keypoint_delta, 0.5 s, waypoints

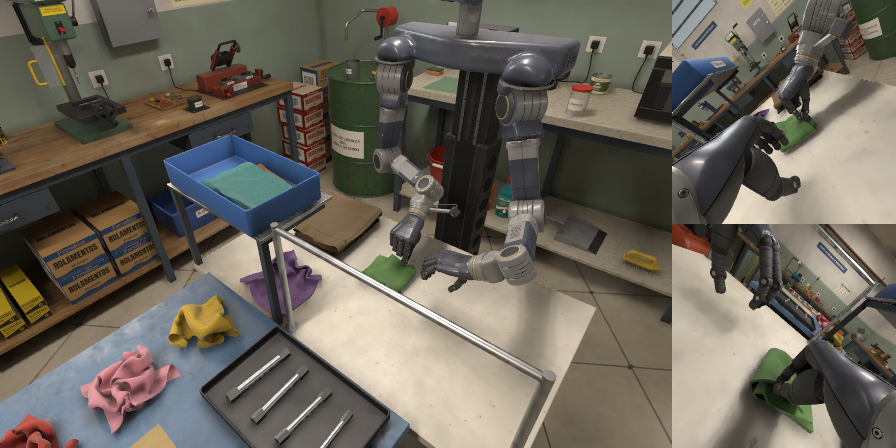R 169 800 904, -19 95 -26, -55 -32 -77, 0, tips 15 40 126, 16 54 126, 6 45 63, -10 42 56, -22 42 51. L 246 751 769, -22 95 21, 69 31 -66, 50, tips 15 -14 124, 21 -79 125, 4 -79 125, -13 -80 122, -28 -82 109. Base. Camera 845, -3 58 81, 100 5 0

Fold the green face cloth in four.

R493500503502502503499499495t506543475i510458474m500500500r500500500l501499501 L500500500t500500500i500500500m500500500r500500500l500500500 B500500500
